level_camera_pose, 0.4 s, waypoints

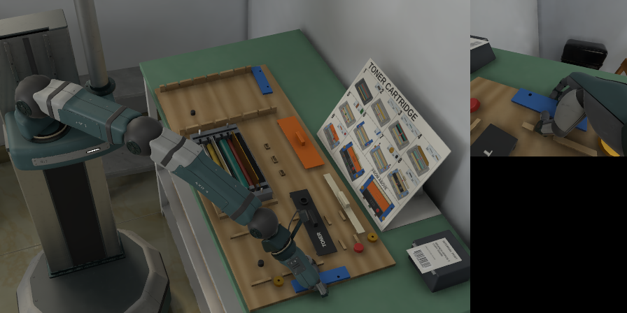R 218 1374 927, 51 81 29, 32 13 -94, 18, tips 17 24 106, 17 70 106, 6 44 65. Base. Camera 1386, 0 71 71, 100 0 0
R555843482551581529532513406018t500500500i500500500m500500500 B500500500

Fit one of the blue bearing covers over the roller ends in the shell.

R554841482551581529532514406003t501509497i501493498m500501497
